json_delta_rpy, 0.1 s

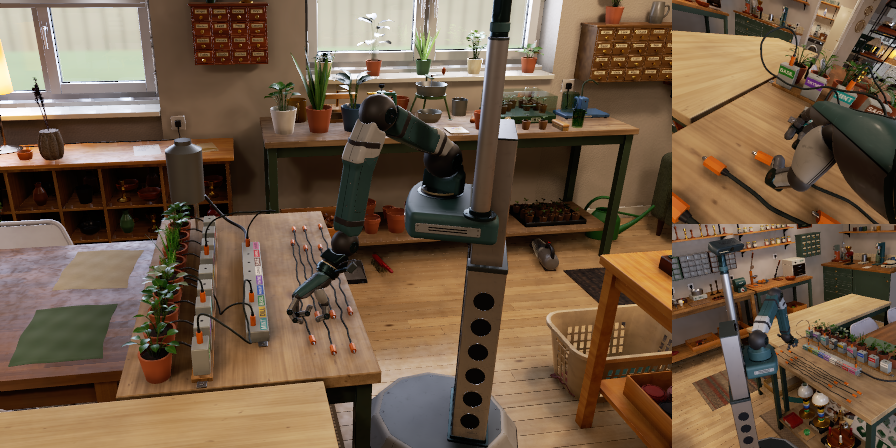R 352 473 43, -16 39 -91, 89 46 4, 18, tips 17 24 106, 17 70 108, 6 43 74. Base. Camera -10 1789 909, 20 -90 -39, -98 -22 1

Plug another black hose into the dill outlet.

{"arm": {"position": {"x": 0.2, "y": -0.5, "z": -6.7}}}
